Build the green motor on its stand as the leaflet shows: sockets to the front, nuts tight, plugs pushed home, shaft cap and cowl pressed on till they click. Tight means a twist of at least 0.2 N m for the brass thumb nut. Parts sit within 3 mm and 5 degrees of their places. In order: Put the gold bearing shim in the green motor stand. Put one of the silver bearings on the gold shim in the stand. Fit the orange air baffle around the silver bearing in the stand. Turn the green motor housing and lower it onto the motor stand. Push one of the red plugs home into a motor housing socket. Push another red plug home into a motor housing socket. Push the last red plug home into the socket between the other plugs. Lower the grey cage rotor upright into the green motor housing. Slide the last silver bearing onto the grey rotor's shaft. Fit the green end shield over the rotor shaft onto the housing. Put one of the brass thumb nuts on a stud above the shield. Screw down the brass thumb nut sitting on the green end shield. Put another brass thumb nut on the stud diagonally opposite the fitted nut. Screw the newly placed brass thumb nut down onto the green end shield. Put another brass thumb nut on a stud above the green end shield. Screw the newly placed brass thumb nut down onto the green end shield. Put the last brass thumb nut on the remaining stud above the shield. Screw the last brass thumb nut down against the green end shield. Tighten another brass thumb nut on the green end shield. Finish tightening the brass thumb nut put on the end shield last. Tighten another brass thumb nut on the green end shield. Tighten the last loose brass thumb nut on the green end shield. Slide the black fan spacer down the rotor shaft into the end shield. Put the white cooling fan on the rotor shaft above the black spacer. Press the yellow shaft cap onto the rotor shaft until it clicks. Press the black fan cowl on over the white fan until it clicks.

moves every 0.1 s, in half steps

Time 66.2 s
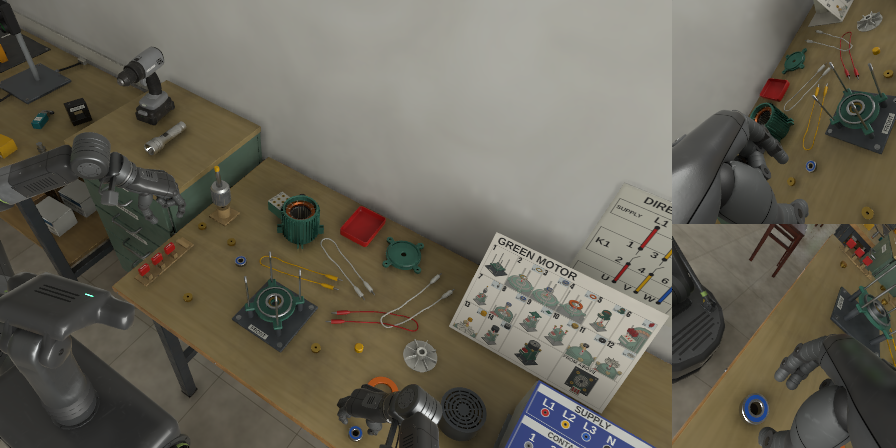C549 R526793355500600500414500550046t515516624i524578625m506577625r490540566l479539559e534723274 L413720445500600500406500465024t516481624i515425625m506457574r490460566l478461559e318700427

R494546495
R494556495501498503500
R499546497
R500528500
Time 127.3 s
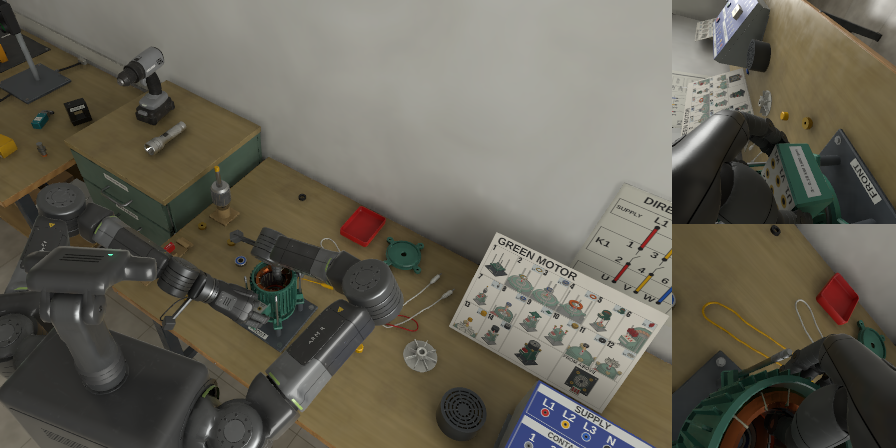C549 R478777444496599484542517589020t516530624i523566626m504565625r488558621l472562609e524696379 L459774415531584545417502556056t515491625i524420626m508419625r490457556l478458551e357715442

R501494498 L499498497
R501496498 L499500497
R501496498 L497500497
R501496498 L497502497
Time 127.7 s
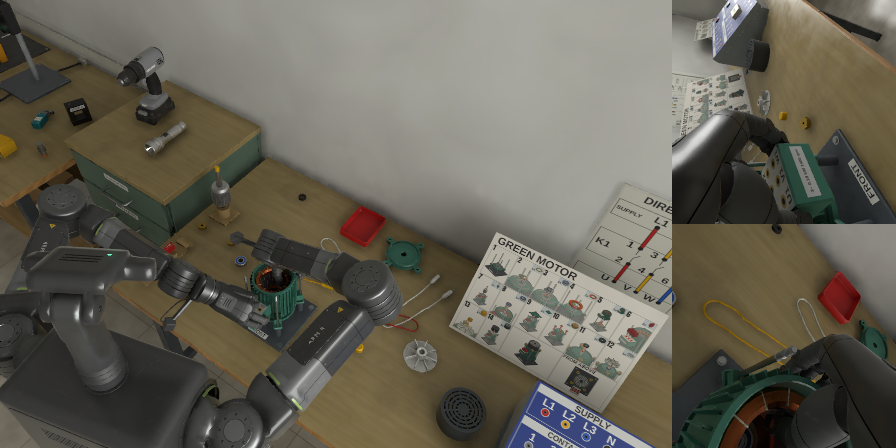C549 R478779444496599483542517589020t516530624i523566626m504565625r488558621l472562609e524697379 L460775415531584545417502556056t515491625i525420626m508419625r490457556l478458551e357716442

R501496498 L497502497
R501496498 L499500497
R501496498 L499500497
R501496498 L497500497t507448483
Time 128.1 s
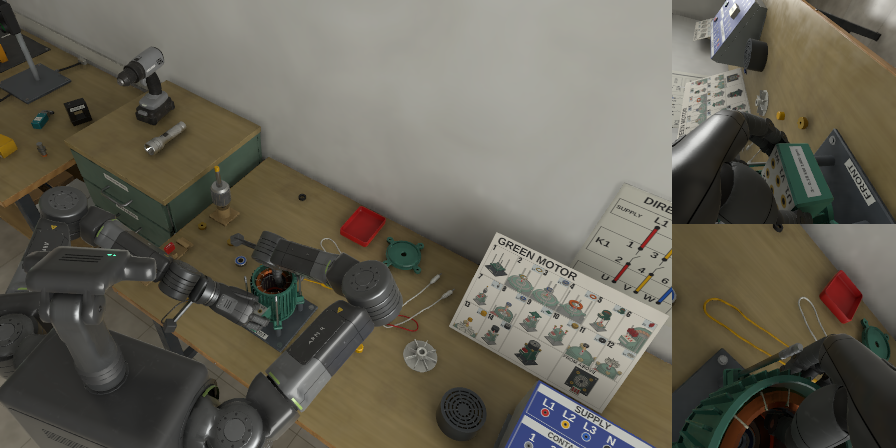C549 R478780444496599484542517589020t516530624i523566626m504565625r488558621l472562609e524698379 L460777415531584545417502555056t515491625i525420626m508419625r490457556l478458551e357718442

R499496497 L497502497
R499500497 L499502497
R498488499500500500500 L497492497500500500500
hold
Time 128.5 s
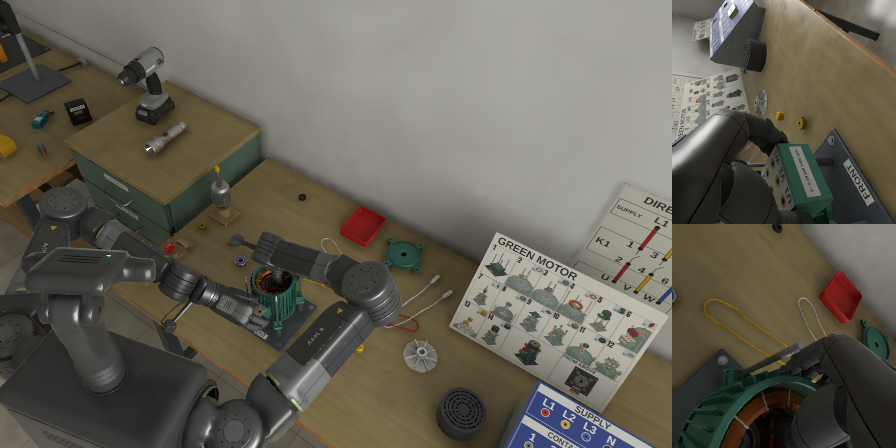C549 R478780444496599484542516589020t516529624i523566626m504564625r488558621l472562609e524698380 L459777415531584545417501556056t516491625i524420626m507419625r490457556l478458551e358718442

hold
hold
Rt504542477i497473489m501488495
hold
R498486499500500500500 L497492497500500500500
